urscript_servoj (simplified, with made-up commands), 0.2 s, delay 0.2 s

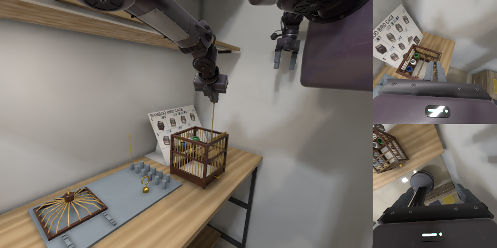R joints -17 139 23 111 -68 42 138, 439 -313 528, 0 0 -100, 0 -100 0, 110. L joints 79 70 -94 132 -32 -14 86, 453 82 390, 46 -59 -66, -80 -61 -1, 7. Torso joints 945. Base. Camera -112 544 487, 83 -50 -27, -51 -86 4
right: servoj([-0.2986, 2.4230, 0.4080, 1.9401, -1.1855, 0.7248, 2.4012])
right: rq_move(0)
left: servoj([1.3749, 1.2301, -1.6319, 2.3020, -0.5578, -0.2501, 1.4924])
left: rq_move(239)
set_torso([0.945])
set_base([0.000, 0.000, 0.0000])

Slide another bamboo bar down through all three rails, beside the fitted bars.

right: servoj([-0.2983, 2.4237, 0.4081, 1.9392, -1.1862, 0.7264, 2.4005])
left: servoj([1.3626, 1.2284, -1.6414, 2.2966, -0.5405, -0.2555, 1.4757])
left: rq_move(245)
set_base([0.000, 0.000, 0.0001])
